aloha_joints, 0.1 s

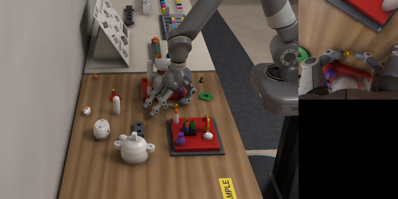R joints 10 19 17 125 -19 42 -22, 487 41 12, 1 1 -100, 91 41 1, 32, tips 0 -28 158, 30 125 157, 0 27 160, -30 125 157. Torso joints 643. Base. Camera 647 1365 904, -3 -84 -54, -100 4 0
[0.173, 0.339, 0.293, 2.183, -0.340, 0.727, -0.379, 0.21, 0.000, -0.028, 0.158, 0.030, 0.125, 0.157, 0.000, 0.027, 0.160, -0.030, 0.125, 0.157, 0.643, 0.000, 0.000, 0.000]

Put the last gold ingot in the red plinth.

[0.173, 0.339, 0.293, 2.183, -0.340, 0.727, -0.379, 0.15, 0.000, -0.021, 0.158, 0.030, 0.124, 0.157, 0.000, 0.019, 0.160, -0.030, 0.124, 0.157, 0.643, 0.000, 0.000, 0.000]
